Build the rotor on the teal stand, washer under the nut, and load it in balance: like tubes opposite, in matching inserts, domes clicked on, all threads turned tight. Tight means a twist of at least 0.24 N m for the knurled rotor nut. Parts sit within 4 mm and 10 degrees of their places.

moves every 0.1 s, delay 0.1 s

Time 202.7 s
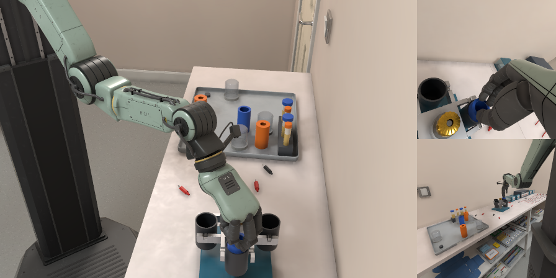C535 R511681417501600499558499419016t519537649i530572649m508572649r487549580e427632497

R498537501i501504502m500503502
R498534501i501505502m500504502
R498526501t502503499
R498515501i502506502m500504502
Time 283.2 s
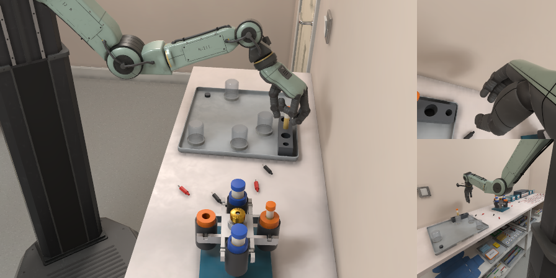C535 R554676531500600500588500453035t519529648i531583650m508583650r487548579e440636543

R512506552500491499500
R512505550501492500500
R509504542501493500500
R507503531501495499500
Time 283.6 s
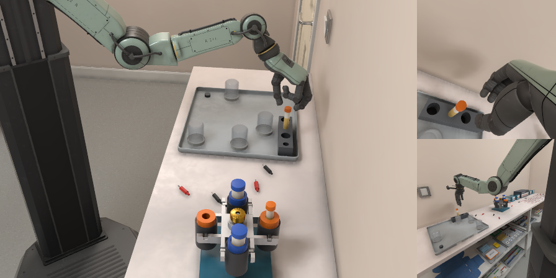C535 R559678553500600500593500464035t519529648i531583650m508583650r487548579e444633551

R503502518501497499500
R501500506
hold
R500500499500500500500
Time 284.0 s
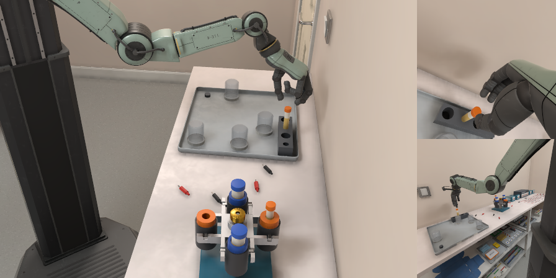C535 R560679558501600500594499467035t519529648i531583650m508583650r487548579e445632553

hold
R500504500
R499508499500500501500
R498513498
